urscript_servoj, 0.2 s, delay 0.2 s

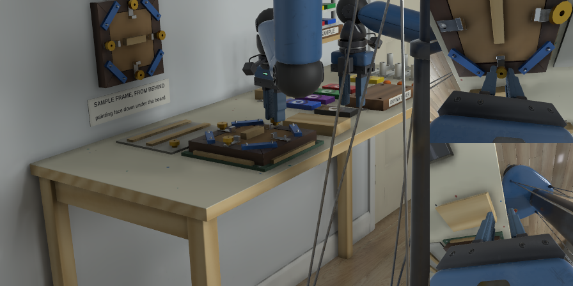R joints -26 -28 135 0 -107 -74, 239 -140 85, 0 0 -100, -99 -17 0, 32. L joints -36 -3 110 0 -108 -59, 351 19 64, 0 0 -100, 100 -9 0, 23. Torso joints 726. Base. Camera -863 1221 500, 74 -61 -28, -65 -76 -6
servoj([-0.4470, -0.4912, 2.3519, -0.0019, -1.8613, -1.2939]) # right
rq_move(168) # right
servoj([-0.6258, -0.0454, 1.9238, 0.0018, -1.8771, -1.0301]) # left
rq_move(192) # left
set_torso([0.726])
set_base([0.000, 0.000, 0.0000])

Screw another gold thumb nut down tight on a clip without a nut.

servoj([-0.6258, -0.0431, 1.9202, 0.0011, -1.8786, -1.9887]) # left
rq_move(217) # left
set_base([0.000, 0.000, -0.0001])
